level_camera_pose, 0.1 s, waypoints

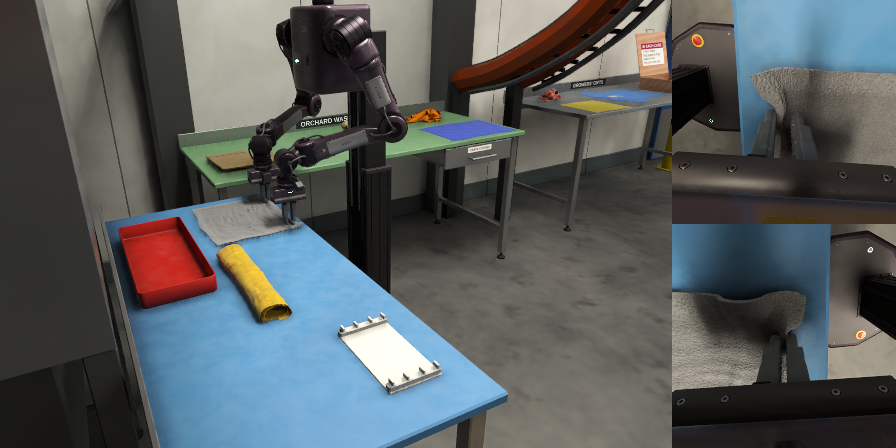R -285 662 1839, 0 100 0, 90 1 43, 5. L -178 662 1625, -1 100 -1, -90 -1 -43, 15. Base. Camera 677, -1 39 92, 100 3 0
R429665710500600500590501543005 L456665656499600499410499457015 B500500500

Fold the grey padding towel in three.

R429666710500600500590500544006 L456666656500600500410500457008
